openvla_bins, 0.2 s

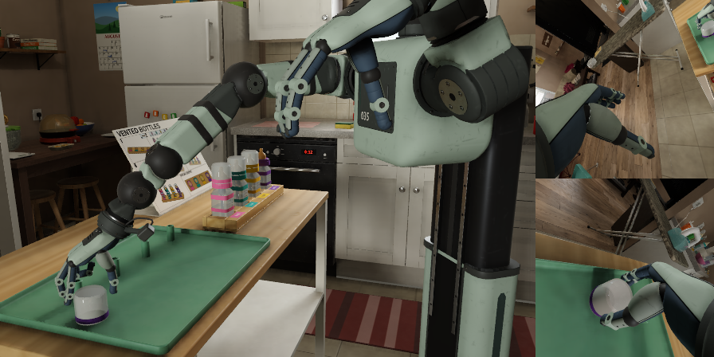R -319 206 850, 1 97 23, -91 11 -40, 64, tips 12 2 105, 20 79 107, 5 78 105, -9 34 56. L 64 -53 438, 1 97 23, 96 -7 25, 81, tips 13 10 103, 18 -89 104, 3 -90 105, -11 -90 102. Base. Camera 442, -1 -97 -23

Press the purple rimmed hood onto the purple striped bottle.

128 130 129 128 128 128 181 128 130 128 128 128 128 128 126 128 128 128 128 128 128 128 128 128 128 255 128 128 128 128 128 128 128 128 128 128 128 128 128 128 128
